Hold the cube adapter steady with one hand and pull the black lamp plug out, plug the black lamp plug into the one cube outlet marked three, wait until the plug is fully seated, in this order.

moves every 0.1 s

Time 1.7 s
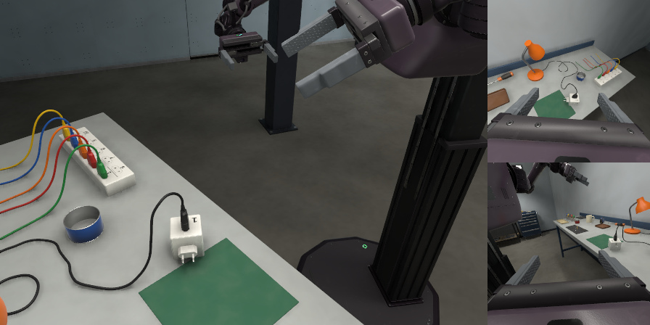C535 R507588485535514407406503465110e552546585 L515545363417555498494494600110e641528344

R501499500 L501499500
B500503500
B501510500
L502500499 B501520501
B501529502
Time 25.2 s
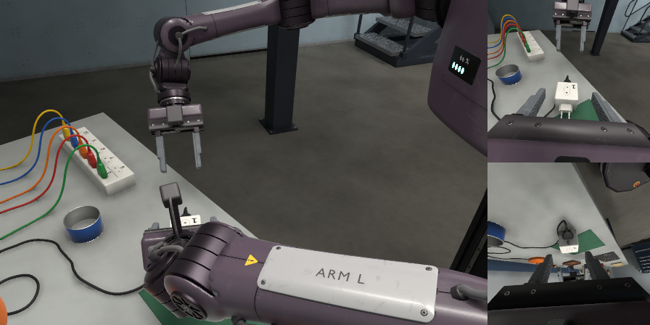C535 R468615404513569428599497515060e530550475 L475616366486547587599500515086e554553279

done
